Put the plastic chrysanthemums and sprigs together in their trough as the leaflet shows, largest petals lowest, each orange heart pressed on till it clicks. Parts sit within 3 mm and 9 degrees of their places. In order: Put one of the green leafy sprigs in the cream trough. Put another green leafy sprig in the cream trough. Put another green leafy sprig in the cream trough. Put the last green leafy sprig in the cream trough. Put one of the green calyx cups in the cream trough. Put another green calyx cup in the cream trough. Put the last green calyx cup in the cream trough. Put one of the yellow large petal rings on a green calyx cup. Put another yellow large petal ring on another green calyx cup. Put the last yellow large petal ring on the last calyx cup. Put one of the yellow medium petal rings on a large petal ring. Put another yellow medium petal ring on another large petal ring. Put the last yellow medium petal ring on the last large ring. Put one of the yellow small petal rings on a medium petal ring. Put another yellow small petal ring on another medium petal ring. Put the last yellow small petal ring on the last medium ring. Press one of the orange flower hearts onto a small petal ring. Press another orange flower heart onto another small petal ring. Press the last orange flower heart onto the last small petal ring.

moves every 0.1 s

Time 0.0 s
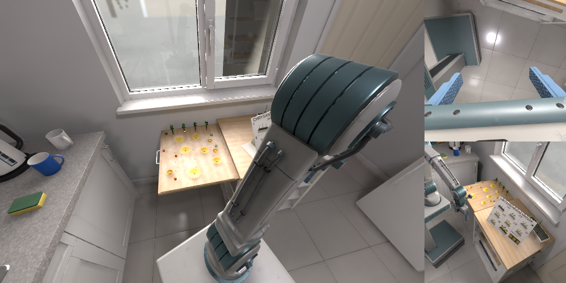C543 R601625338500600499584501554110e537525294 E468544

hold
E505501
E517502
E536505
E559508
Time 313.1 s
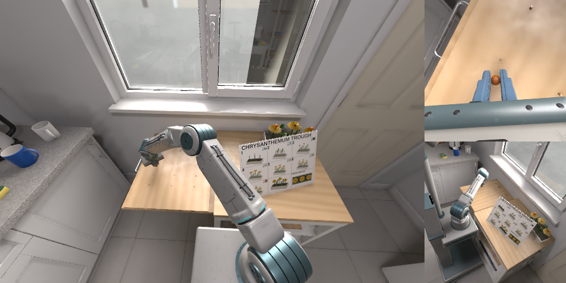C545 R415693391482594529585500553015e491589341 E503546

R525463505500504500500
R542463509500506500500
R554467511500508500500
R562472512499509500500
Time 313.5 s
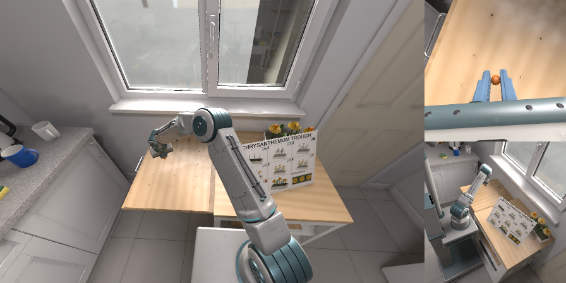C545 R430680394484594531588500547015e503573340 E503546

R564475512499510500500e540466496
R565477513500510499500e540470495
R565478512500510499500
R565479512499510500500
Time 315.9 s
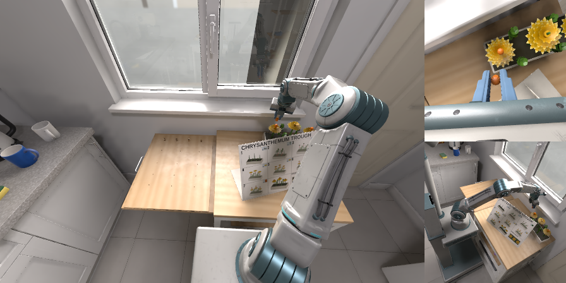C545 R598632428513594531592500461015e580552324 E503546

R567489513500510500500
R563494513501510499500
R559501512501509499500
R545512509500507499500
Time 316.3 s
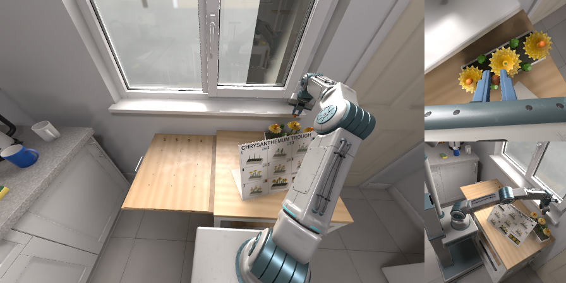C545 R624631433517594529586500449015e587564331 E503546

R530521506500505500500
R513523503
R504520501
R500512500
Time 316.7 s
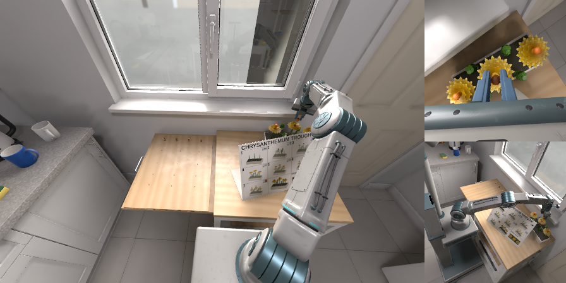C545 R629639434518594529584500446015e590572334 E503546

hold
hold
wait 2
R500500500
R500502500
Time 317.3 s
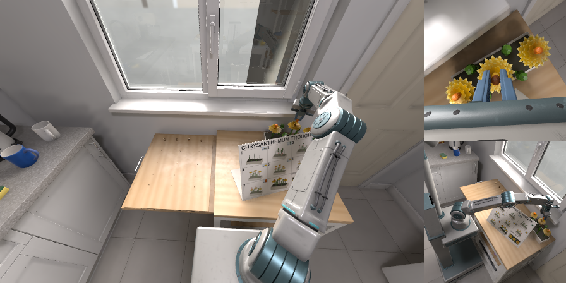C545 R629640434518594529584500446015e590572334 E503546

R500504501
R500506501
R500505501
R501504502
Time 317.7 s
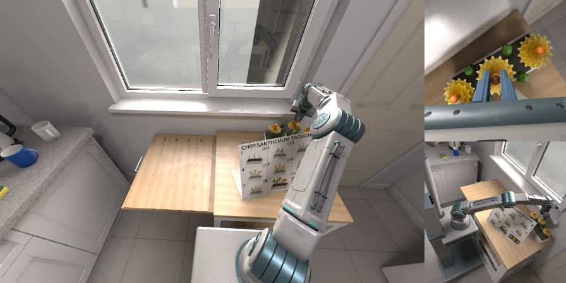C545 R629642435518594529584500446015e590573335 E503546

R501503502
hold
R500501500
R500502500
R500504500
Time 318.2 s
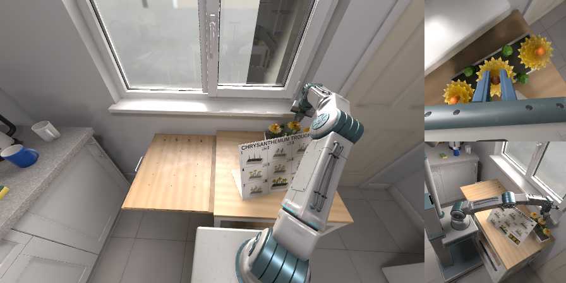C545 R629643435518594529584500446015e591574335 E503546

R500505500e504502499
R500500500
hold
hold
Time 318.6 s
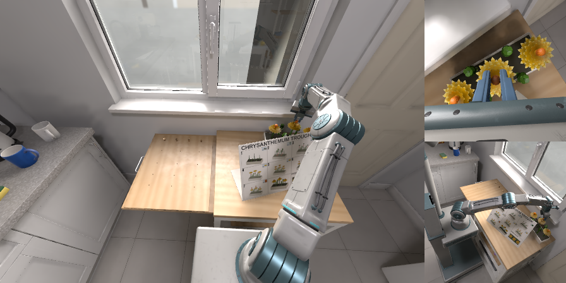C545 R629643435518594529584500446015e591574335 E503546

R500500500
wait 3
R500499500
R500498500
hold
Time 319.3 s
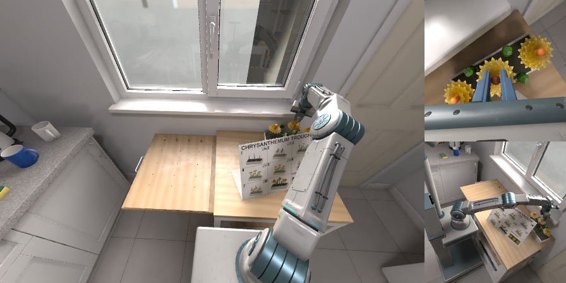C545 R629643435518594529584500446015e591574335 E503546

R499499499
R499502499
R500504499
R501505500
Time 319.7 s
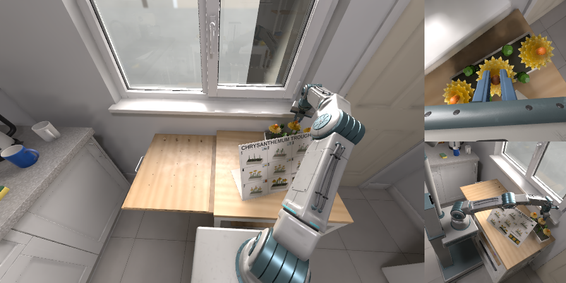C545 R629644435518594529584500446015e591574335 E503546

R500504500
R500502500
hold
hold
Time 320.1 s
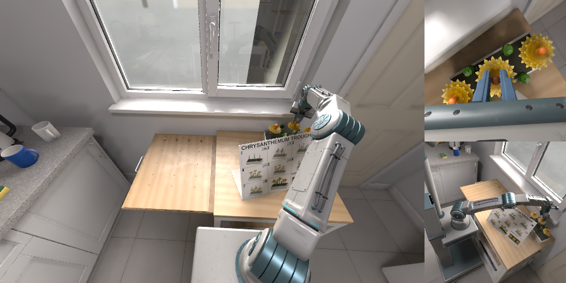C545 R629645435518594529584500446015e591574335 E503546

R500500500500500500492
R500502500
R500504500
R500506500
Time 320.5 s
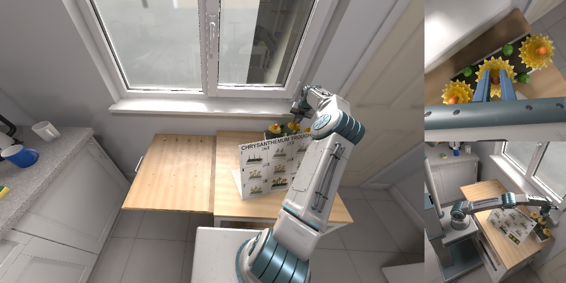C545 R629645435518594529584500446014e592574335 E503546

R500508500
R500510500500500500500
R500513500
R500514500
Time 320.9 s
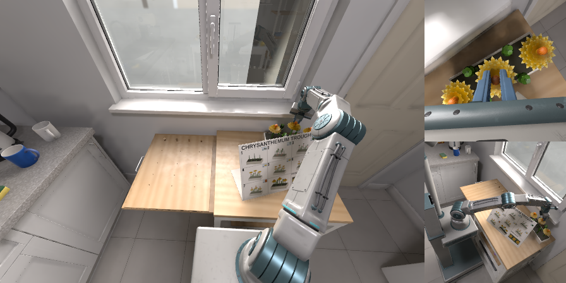C545 R629645435519593530584500446014e592574335 E503546

R500517500
R501502501499500500500
hold
hold
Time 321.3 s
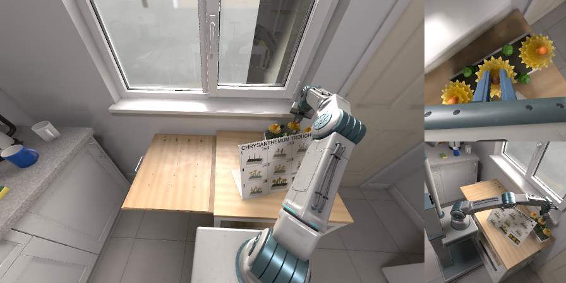C545 R629645435519594530584500446014e591573335 E503546

hold
hold
hold
R500500500
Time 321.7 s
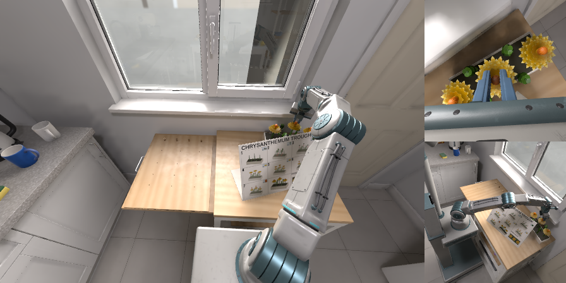C545 R629645435519594530584500446014e591573335 E503546

hold
hold
hold
R501501501500500500513
hold
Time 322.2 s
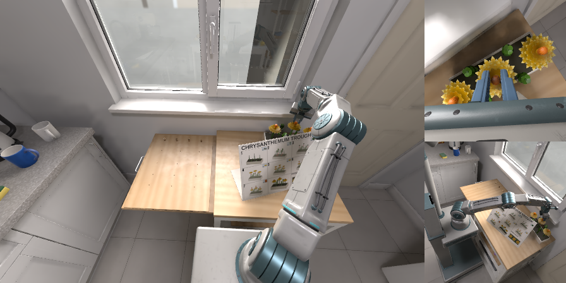C545 R629645435519594530584500446028e591573335 E503546

R500500500
hold
R499497499
R500491500499500500500
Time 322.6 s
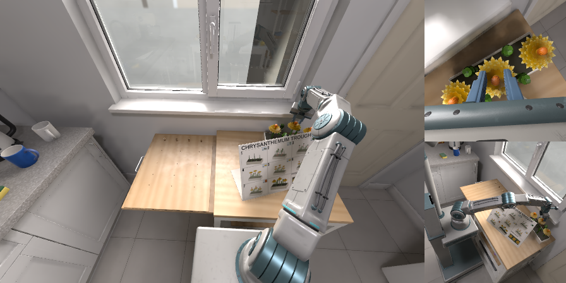C545 R629645435519594530584500446027e591573334 E503546

R499482498
R496474494
R491470485500500500540
R483468473500500501540
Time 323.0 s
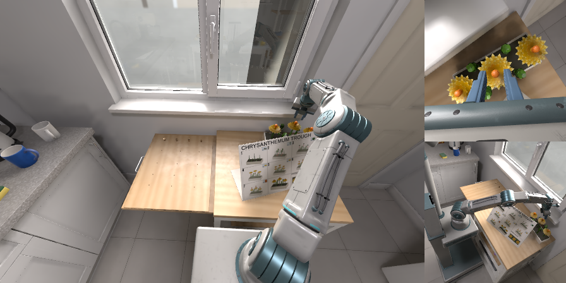C545 R627635432519594529584500446029e590567331 E503546

R478470465499500501540
R478474465499500500540
R481481472500500500540
R487487479500500500511
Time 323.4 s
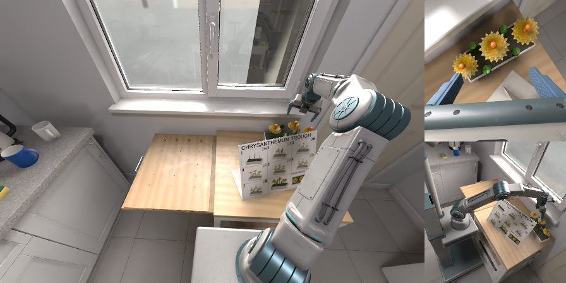C545 R619624419519594529584500446108e585550318 E503546

R491491486
hold
R499499498
hold
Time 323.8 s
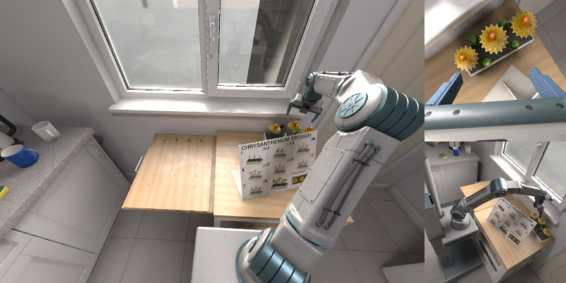C545 R617622415519594529584500446110e583546315 E503546

R500500500
hold
hold
hold
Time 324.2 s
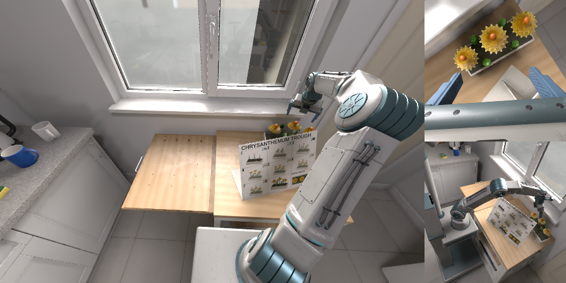C545 R616622415519594529584500446110e583546315 E503546

R500500501
hold
hold
hold
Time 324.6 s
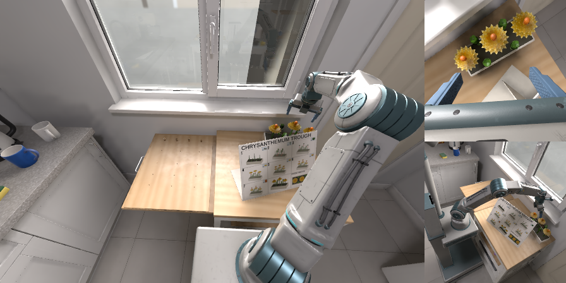C545 R616622416519594529584500446110e583546315 E503546

hold
hold
hold
hold
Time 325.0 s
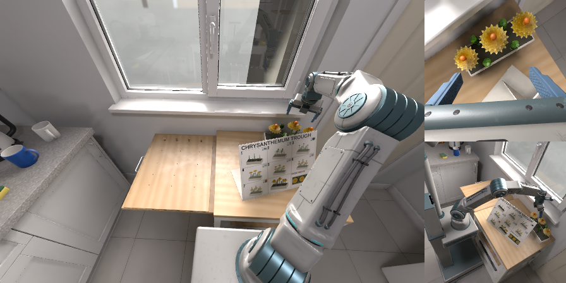C545 R616622416519594529584500446110e583546315 E503546

hold
hold
hold
hold
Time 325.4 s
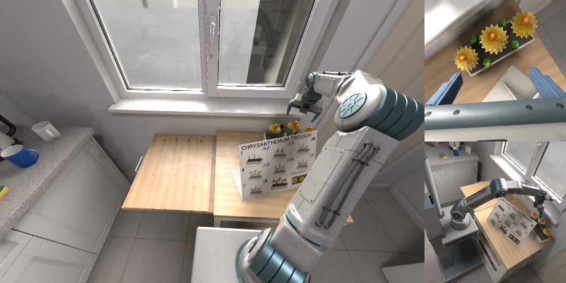C545 R616622416519594529584500446110e583546315 E503546

done
